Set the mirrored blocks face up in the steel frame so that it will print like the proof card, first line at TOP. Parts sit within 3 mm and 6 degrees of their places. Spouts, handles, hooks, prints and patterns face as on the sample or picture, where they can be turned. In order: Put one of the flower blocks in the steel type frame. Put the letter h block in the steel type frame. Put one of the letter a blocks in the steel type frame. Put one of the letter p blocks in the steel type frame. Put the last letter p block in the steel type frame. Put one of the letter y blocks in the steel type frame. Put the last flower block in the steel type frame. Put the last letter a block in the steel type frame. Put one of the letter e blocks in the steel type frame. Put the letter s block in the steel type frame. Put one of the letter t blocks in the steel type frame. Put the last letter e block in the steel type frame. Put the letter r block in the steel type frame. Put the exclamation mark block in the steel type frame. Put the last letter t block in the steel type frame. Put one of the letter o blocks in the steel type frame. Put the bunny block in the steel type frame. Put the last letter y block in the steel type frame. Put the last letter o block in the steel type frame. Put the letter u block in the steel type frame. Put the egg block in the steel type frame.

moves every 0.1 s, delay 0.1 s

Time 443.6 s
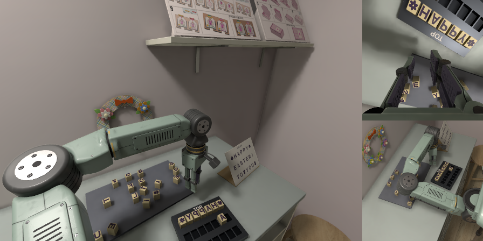C524 R511608356500600500446500416031e435552306

R486501516500460500500e497509502
R486503516500460501500
R486502516500460501500
R486502516501461500500e500498499
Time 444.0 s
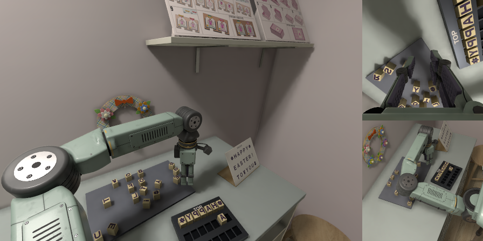C524 R505608363500600500505500400031e435553306

R485504516501460500500e498508502
R486506515500461500500e499508503
R487506515500464500500
R490507512500470500500
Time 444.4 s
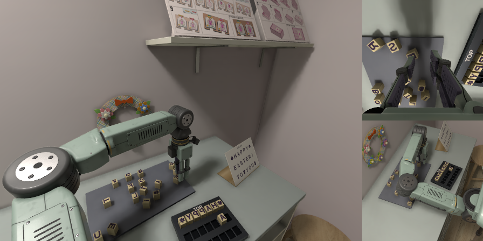C524 R498610370500600500561500421031e434554306

R493509508500479501500
R496507505501488501500
R499503502501495500500
hold
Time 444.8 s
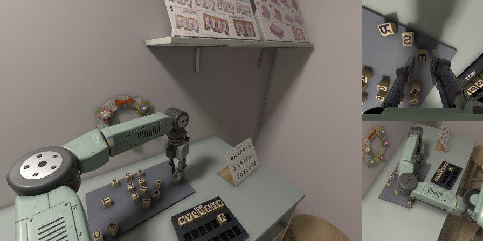C524 R495613374500600500584500446031e435554307

hold
R500507500500502500500
R500513499
R500514499500501500500
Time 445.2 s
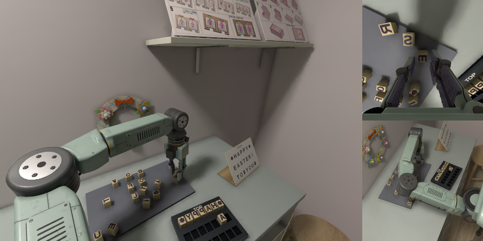C524 R495614374500600500584500446031e434555307

R500511500
R500507500
R500503500500500500469
hold
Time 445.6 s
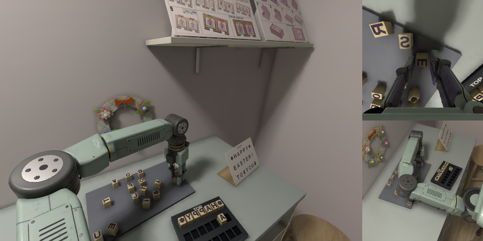C524 R495619374500600500584500445031e434557307

hold
hold
hold
hold
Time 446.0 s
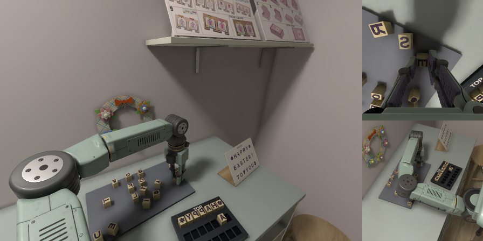C524 R495620374500600500584500445024e434557307

R500499500
R500491500
R501481499500501500500
R509472492500504500500
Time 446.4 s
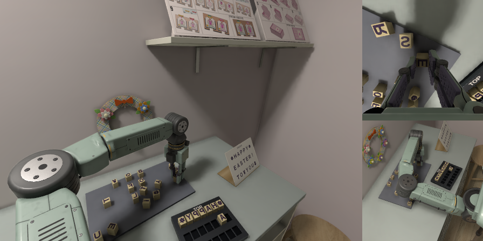C524 R495617374500600500584500445023e434556307

R519469482501507500500
R531476471501511501500e504496501
R539486463501514502500e505505507
R543493461501516502500
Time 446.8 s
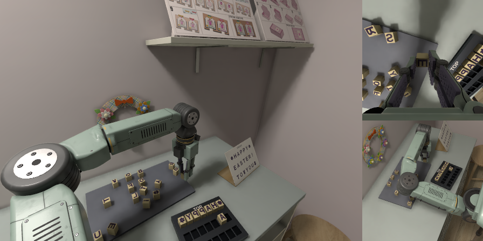C524 R503606366500600502577502437023e435552306

R545496459501517501500
R545500458501516501500
R544504459501516501500
R541508462501515501500e522501515
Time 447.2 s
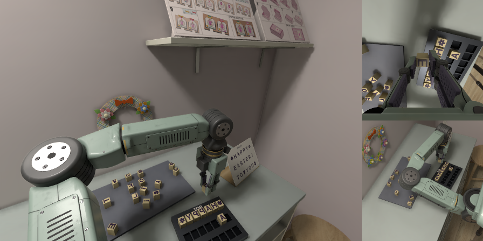C524 R525605346497600505557506418023e441550310

R536512466500513501500e522515520
R525514477500509500500e517518517
R515514487500505500500e510513511
R506508494500502500500
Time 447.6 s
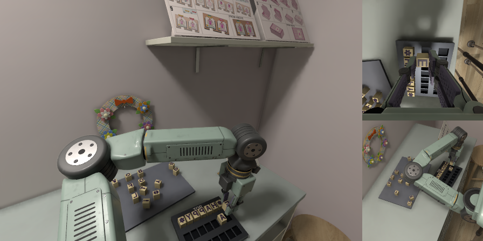C524 R538609334497600507542508410023e450553317

hold
hold
hold
hold
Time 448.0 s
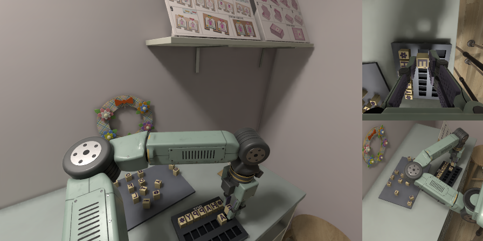C524 R539611333497600507541508409023e451555318

R500506500
R500512500
R500513501
R500511501
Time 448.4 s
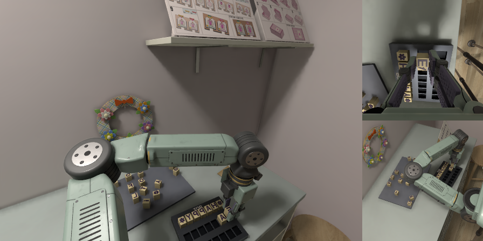C524 R539614333497600507541508409023e451556318

R500510500
R500509500
R499508501496501498500
R499506502493501497500
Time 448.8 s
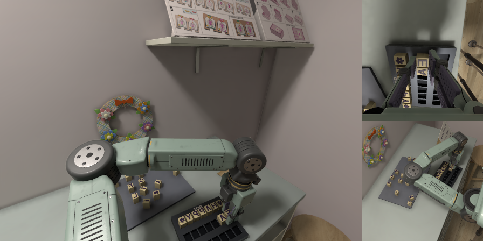C524 R539619333497600506541507409023e451558319

R499503502495500497500
R500501500498499499500
hold
hold
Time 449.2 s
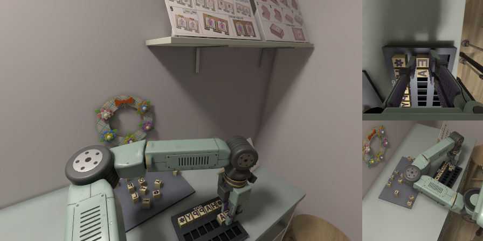C524 R539620333500600500541500409023e449562319

R500500500500500500510
R500500500500500500507
hold
hold
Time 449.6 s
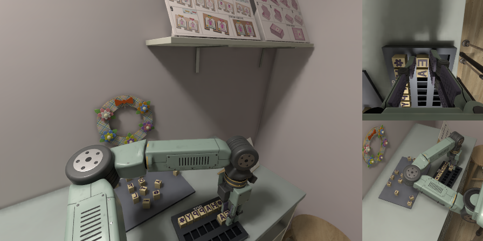C524 R539620333500600500541500409030e449562319

R500499500
R499490501500501500500
R497481504500502500500
R486477517500509500500
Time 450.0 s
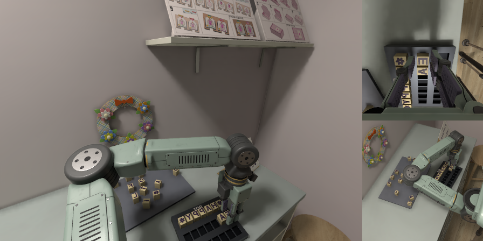C524 R539618333500600500541500409031e449561319

R473479532500518500500
R464485542500523500500
R460490546500526500500
R460495547500527500500e488507494
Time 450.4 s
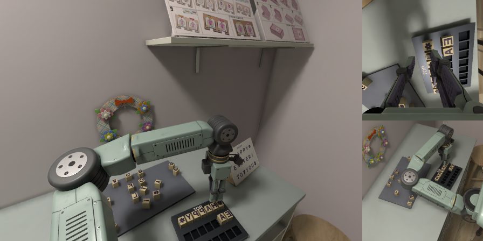C524 R526609348500600500514500401031e444561316

R460498548500527500500e491498493
R459501548501527501500e493500495
R459503548501527501500e497507500
R461507547501526500500e500510503
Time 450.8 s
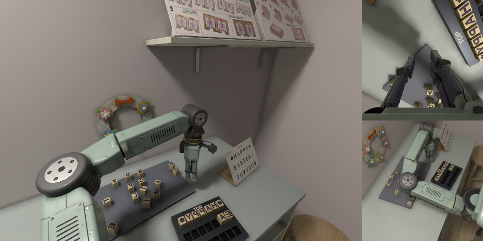C524 R508608369500600499473499404031e439563313

R465510542501524500500
R475512530501518501500
R486512518501510501500
R494508509501504501500
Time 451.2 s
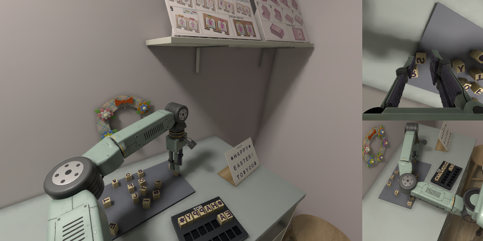C524 R495612385500600499445499416031e440567315

hold
R501501500501500500500
hold
R500501500
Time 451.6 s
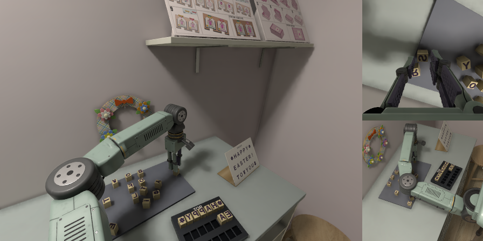C524 R494614386500600500443500418031e440568315

R500506500
R500512500
R500514500
R500511500
